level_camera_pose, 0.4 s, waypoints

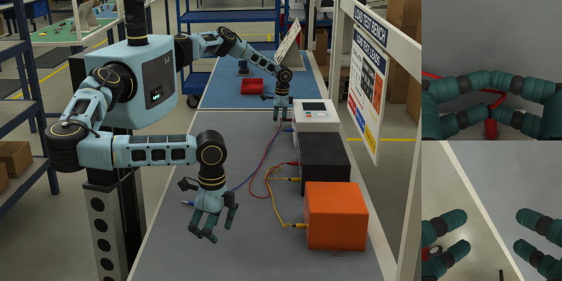R -15 632 907, 0 100 0, 52 0 86, 44, tips 19 -30 114, 19 30 114, -19 30 115, -19 -30 114. L 275 750 1906, -5 100 1, 18 0 98, 0, tips 19 4 110, 19 -7 110, -19 -11 108, -19 7 107. Base. Camera 776, -2 40 92, 100 4 0
R496658477500600500552500586044t500500500i500500500m500500500r500500500 L569688726495600501518500598000t500500500i500500500m500500500r500500500 B500500500

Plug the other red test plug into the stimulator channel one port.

R497658477500600500552500585044 L568687726494600501518500598000t500493494i500511491m500507495r500493496 B500500499
